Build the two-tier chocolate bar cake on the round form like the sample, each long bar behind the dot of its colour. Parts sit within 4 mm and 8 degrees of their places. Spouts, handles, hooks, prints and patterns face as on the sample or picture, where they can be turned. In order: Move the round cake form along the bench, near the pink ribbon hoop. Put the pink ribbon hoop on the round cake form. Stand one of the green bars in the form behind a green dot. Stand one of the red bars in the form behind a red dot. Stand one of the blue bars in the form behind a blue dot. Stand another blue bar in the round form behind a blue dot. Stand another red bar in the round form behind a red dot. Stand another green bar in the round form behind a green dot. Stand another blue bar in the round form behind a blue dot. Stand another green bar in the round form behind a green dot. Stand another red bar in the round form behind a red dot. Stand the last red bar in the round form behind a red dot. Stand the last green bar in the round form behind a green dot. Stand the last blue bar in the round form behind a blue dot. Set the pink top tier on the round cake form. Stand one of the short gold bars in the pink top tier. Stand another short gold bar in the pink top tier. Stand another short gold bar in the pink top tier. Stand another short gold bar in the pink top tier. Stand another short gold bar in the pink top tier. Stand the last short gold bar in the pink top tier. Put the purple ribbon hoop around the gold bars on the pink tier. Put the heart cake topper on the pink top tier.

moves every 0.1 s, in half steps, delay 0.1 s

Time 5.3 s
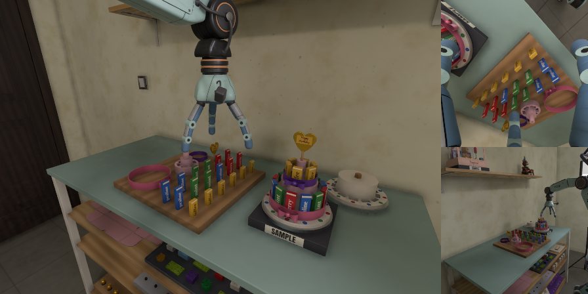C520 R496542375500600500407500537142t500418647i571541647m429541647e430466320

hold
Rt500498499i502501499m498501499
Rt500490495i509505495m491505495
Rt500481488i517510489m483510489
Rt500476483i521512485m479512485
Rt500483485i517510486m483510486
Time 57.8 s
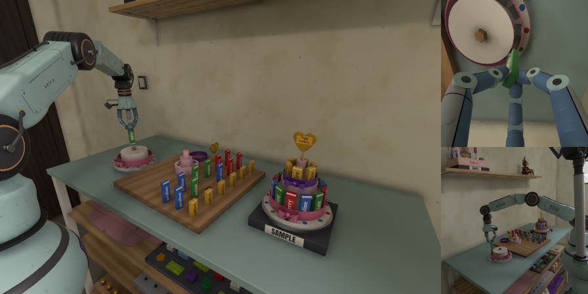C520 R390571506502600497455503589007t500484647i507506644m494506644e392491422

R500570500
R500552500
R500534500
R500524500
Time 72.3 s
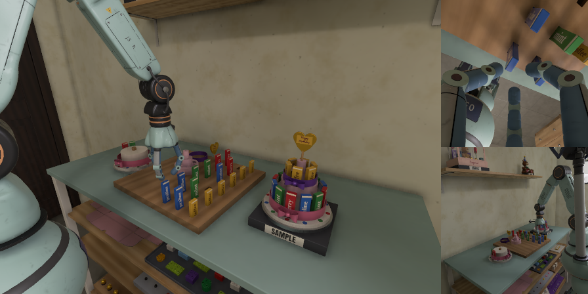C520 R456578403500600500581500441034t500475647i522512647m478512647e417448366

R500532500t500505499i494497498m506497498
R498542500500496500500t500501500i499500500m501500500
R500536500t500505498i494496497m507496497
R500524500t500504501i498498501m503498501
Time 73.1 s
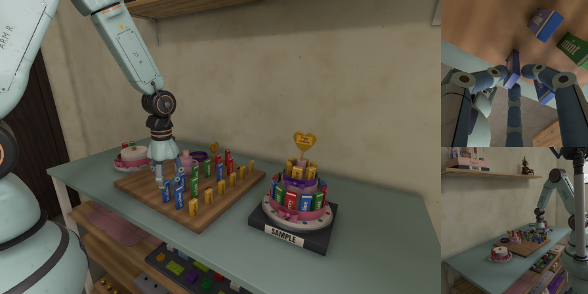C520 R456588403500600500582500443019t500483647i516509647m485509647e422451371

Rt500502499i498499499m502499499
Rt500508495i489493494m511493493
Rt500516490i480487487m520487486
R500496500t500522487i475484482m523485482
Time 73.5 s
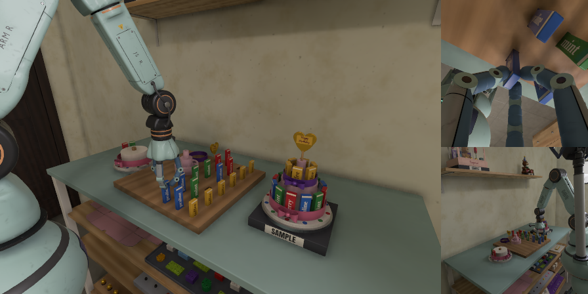C520 R456588403500600500582500443009t500485646i508508644m493507644e422451371

R500476500t500522487i484486487m516485487
R498452502i487486488m514485488
R492416510t500521488
R484394520500496500500i488485489m513484489
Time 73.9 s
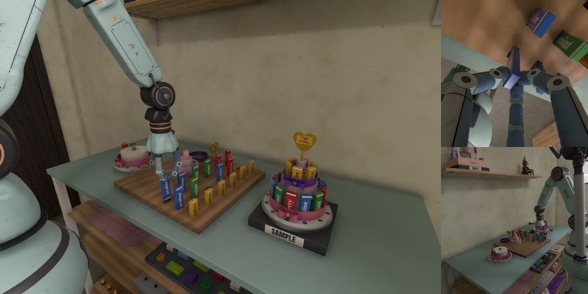C520 R456580404500600500582500443006t500485646i506507643m494507643e419449368

R465418541500492500500
R447454563500488500500i489484489m512484489
R434486581500486502500
R424496596500482502500
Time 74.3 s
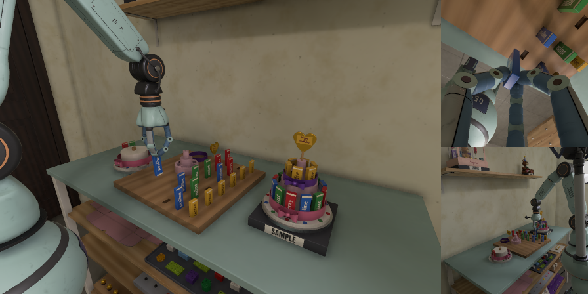C520 R445565417500600500587500450006t500485646i506507643m495506643e408444363

R416500602500482502500t500522487i490484489m511483489
R412502604500482502500
R412502608502480502500
R412502608502480504500i491483490m510483490
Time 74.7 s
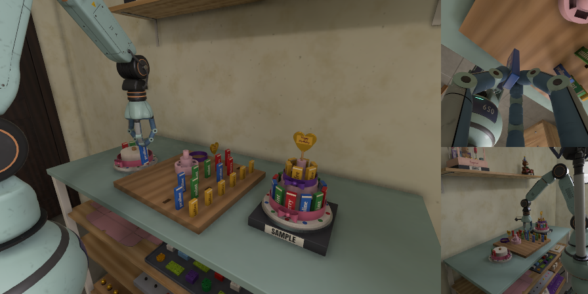C520 R426564439500600500593500463006t500484646i506506643m495506643e405448374

R412502606502480504500
R412502604502480502500t500523486m509483490
R412502604502482502500t500522488i483488486m517487485
R412504606502482504500
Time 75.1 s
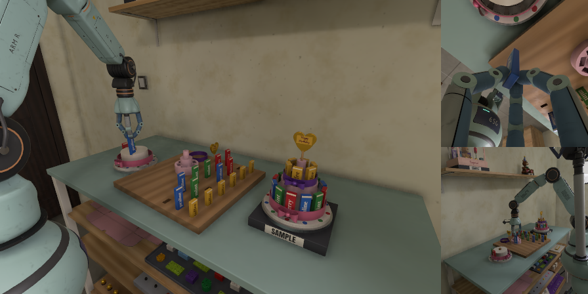C520 R406564462499600500597501477006t500484646i507506643m495506643e400455389

R414504606502482504500
R420502600502482502500
R430502586502484502500
R443502567502488502500
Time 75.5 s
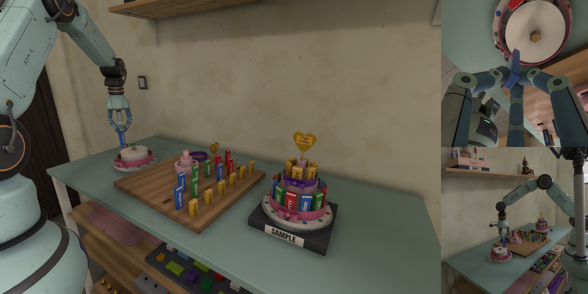C520 R389564483498600500599502490006t500484646i506507643m495507643e393466404

R461502547502492502500
R479502526502494502500
R492500510
hold
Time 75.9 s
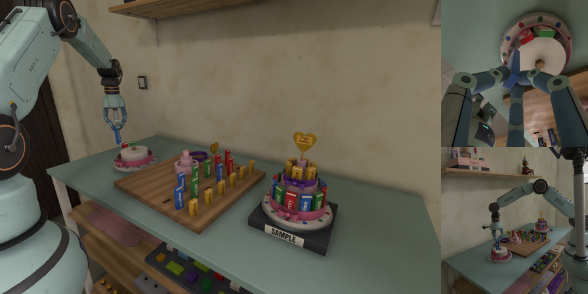C520 R383565490497600500600503495006t500484646i506507643m495507643e391471409

hold
R500500502
R500500502
hold
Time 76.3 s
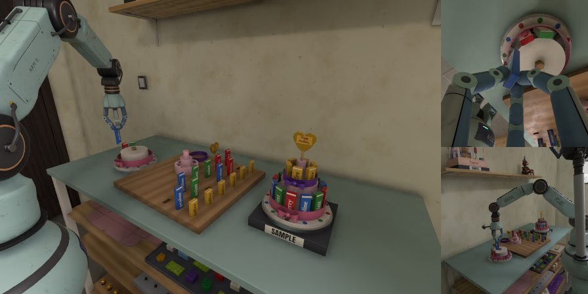C520 R383565490497600501600503494006t500484646i506507643m495507643e391471409

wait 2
R500504500
R500510500498500498500
R500532502496500498500
R498554502
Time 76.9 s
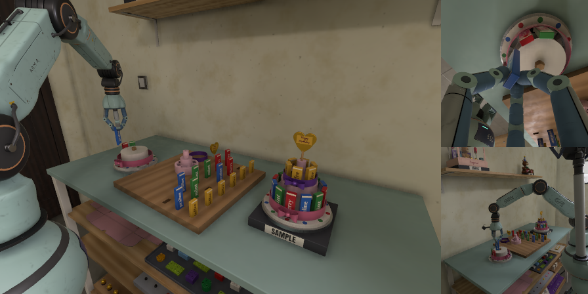C520 R383566490498600500600502494006t500484646i506507643m495507643e391472409

R498570502498502500500t500521488m516485486
R500570500
R500558500
R500542500
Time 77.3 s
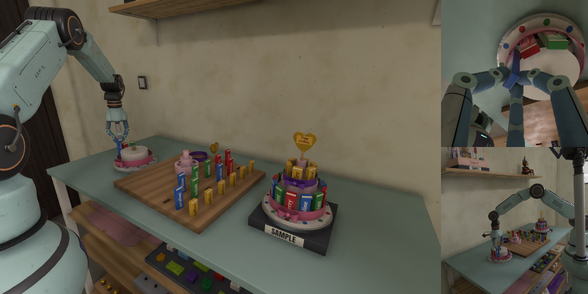C520 R383582490498600498600502493006t500484646i506507643m495507643e390479415

R500530500
R500516500
hold
hold
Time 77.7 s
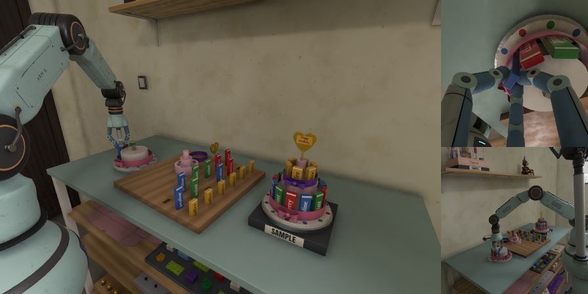C520 R383587490498600498600502494006t500484646i506507643m495506643e390481416

R500500500
hold
Rt500516492i487490490m513489490
Rt500506497i495497497m504496497
Rt500499500i501500500m499500500
Rt500497500i503501500m497501500
Rt500496500i504502500m496502500
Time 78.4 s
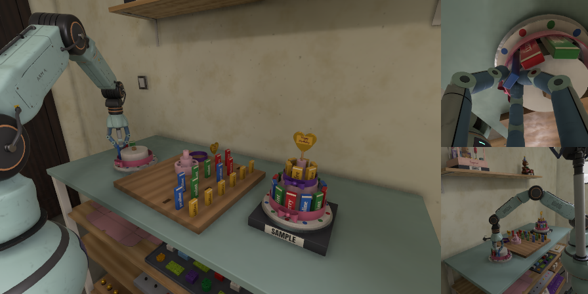C520 R383587490498600498600502494010t500482647i507508644m494507644e390481416

Rt500494500i508503502m490504502
Ri509503503m489504503
Rt500498500i508502502
Rm495501501
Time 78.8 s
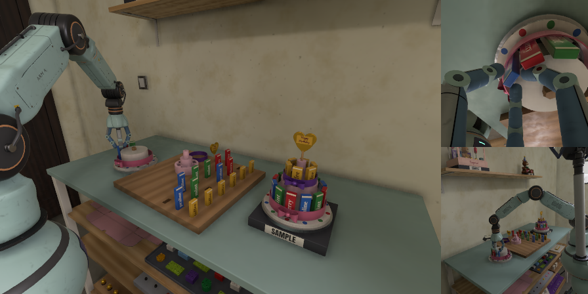C520 R383587490498600498600502494027t500476647i517511646m483511646e390481416

Rt500501500i503501501
hold
hold
R500488500m499500500
R502476498500496500500t500498500i502501500m498501500
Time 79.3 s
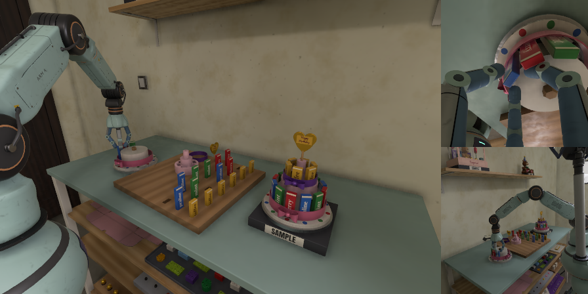C520 R383587490498600498600502494029t500477647i519512647m481512646e390481416

R514464488500488500500
R527456475500476500500
R549468455502454502500
R573486436502436502500
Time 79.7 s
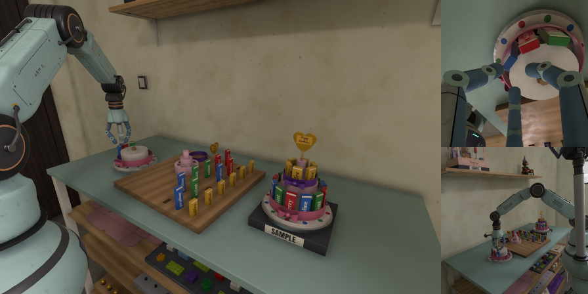C520 R386579488498600498600502503033t500475647i521512647m479512646e392475412

R590496420502420500500
R600500412502410500500
R606500406502404500500
R604500406500404500500
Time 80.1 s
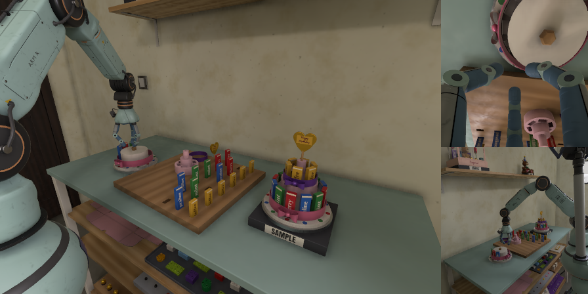C520 R405578471498600500581502558033t500475647i521513647m479512646e401464401

R604500406500402500500
R606500406500402500500
R608500404502400498500
R608500406502402498500
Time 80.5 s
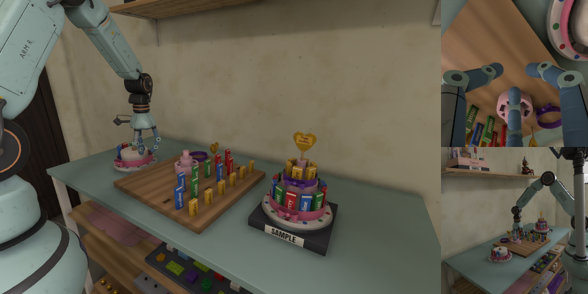C520 R431578448498600500512500599034t500475647i521513647m479512646e412455386

R604498408500404498500
R604500408500404498500
R592500418500416498500
R579500432500430498500
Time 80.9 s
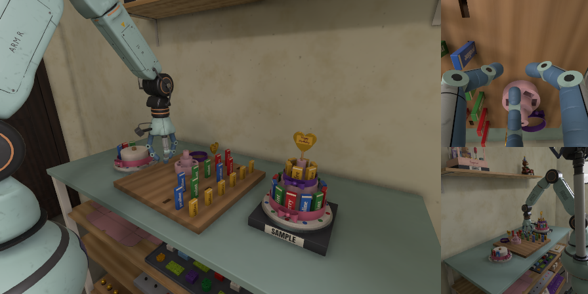C520 R454578428499600501444499583034t500475647i521513647m479512646e420453377

R553500455498450498500
R533500473498470498500
R516500490498486498500
hold
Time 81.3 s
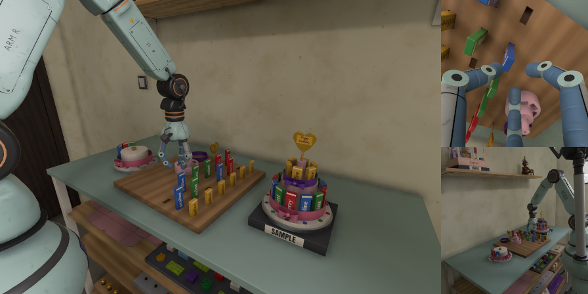C520 R464578419499600500421499561034t500475647i521513647m479512646e423453374

R500500500
hold
hold
R500508502500498500500
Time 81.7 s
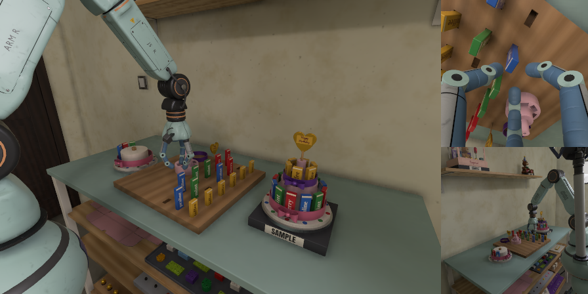C520 R465578418500600500420500560034t500475647i521513647m479512646e423453374

R500518502500496500500t500501500i499499500
R500534502500494500500t500504499i495497498m504497499
R500544500t500502500i498499500m502499500
R500536500502498500500t500505498i494497498m505497498
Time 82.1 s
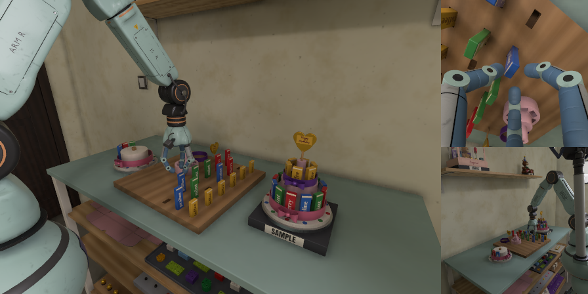C520 R465584419500600499418500557028t500478646i518511646m481511646e426456378

R500524500t500504501i498498501m502499501
R500512500t500504501i497498501m502498501
Rt500503501i498498501m502499501
Rt500505500i496498500m504498500
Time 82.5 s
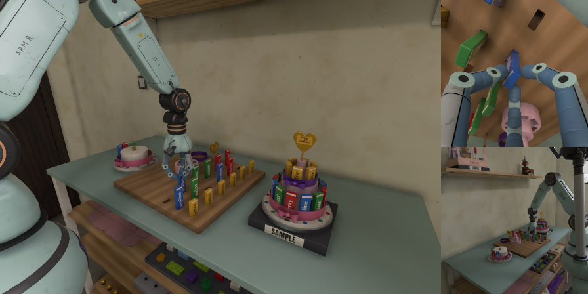C520 R465588419500600500418500557021t500482647i516509647m483510647e427457379

Rt500506500i495497500m504498500
Rt500500499i499500500m502499500
Rt500508495i490493494m510494494
Rt500516491i481488487m519488488
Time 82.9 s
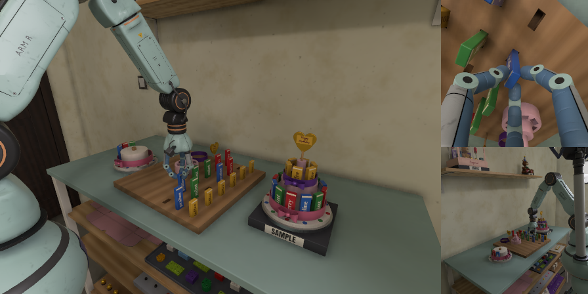C520 R465588419500600500418500557015t500484647i512508646m486509646e427457379

R500496500t500522487i476485482m524485482
R500474500t500522487i483485486m516486487
R498446504t500523487i486485488m513487489
R490410514500504500500t500521488i487485488
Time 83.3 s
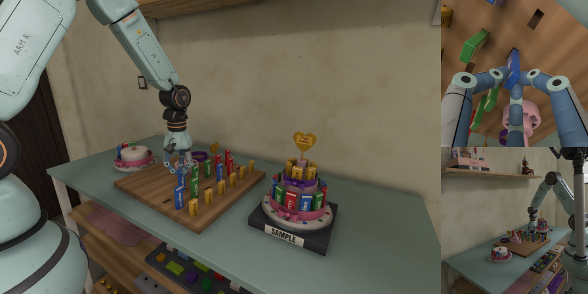C520 R465582419500600500418500557006t500485646i505507643m494507643e424454376

R479392528498510500500i487484488m512486489
R461420553498518500500
R446464577498524500500t500522488i488483488m511485490
R430490602498532500500
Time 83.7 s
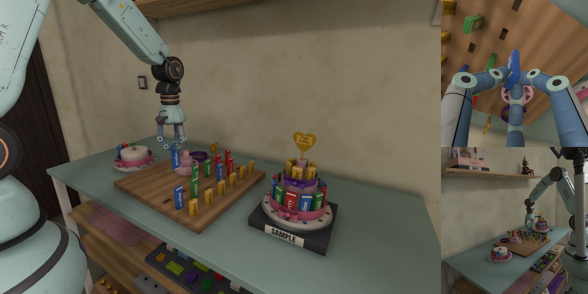C520 R456565430501600499425501567006t500485646i505507643m494507643e416450374

R420500612500538502500
R417502614500538502500i489482489m510485490
R417500618500538500500
R417502618500538500500
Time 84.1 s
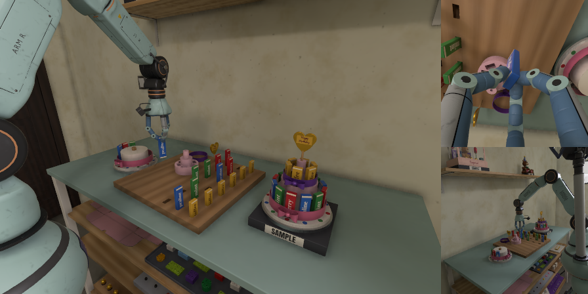C520 R440564452500600498444502583006t500484646i505506643m494506643e413454383

R417502618500540500500t500523487i491482489m509485491
R417502618500540500500
R417502620502538500500
R417502618502538500500t500524486i492481490m508484492
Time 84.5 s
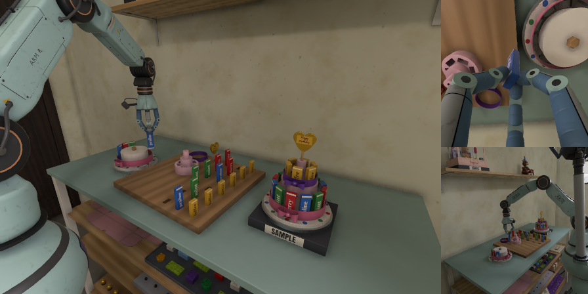C520 R421564478500600497472503596006t500484646i505506643m493506643e407464399

R421502614500538500500
R430504602500532500500
R440504585502528500500
R459502559502520500500i493481490m506484492
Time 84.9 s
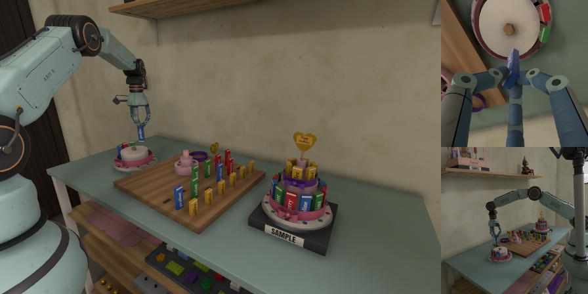C520 R403565503500600497500503600006t500484646i506506644m494506643e398486419

R477502535502512500500
R490500516
R498500506
Ri494481491m505483493
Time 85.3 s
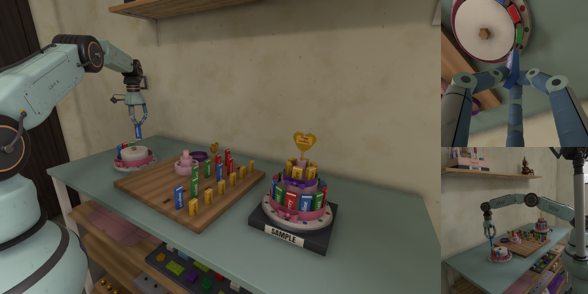C520 R400565507500600497506503600006t500484646i506506644m493506643e397493423

R500500500
hold
hold
R500506500t500525485m504483492
R500516500500498498500
